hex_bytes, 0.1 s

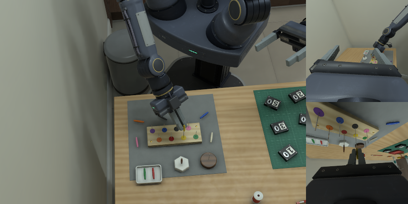R 37 1073 571, 41 73 -54, 80 0 60, 6. L 292 815 652, -83 7 -56, -49 40 77, 110. Camera 1159, -5 85 53, 100 5 0

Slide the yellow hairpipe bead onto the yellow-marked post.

80880080980881D7F8F21800800800800800800000
